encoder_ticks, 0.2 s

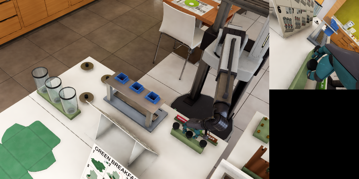R joints -21 83 181 -35 -96 111, 678 125 873, 0 0 -100, 1 -100 0, 44, tips 15 17 122, 24 78 123, 7 74 123, -9 31 78, -18 32 70. Torso joints 654. Base. Camera 1526 331 2067, -55 -40 -73, -63 77 6
1808,2992,181,1653,951,3311,44,15,17,122,24,78,123,7,74,123,-9,31,78,-18,32,70,654,0,0,2048

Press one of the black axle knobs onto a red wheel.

1808,2991,180,1653,952,3311,37,15,20,122,24,73,123,7,69,123,-9,31,78,-18,32,70,654,0,0,2048
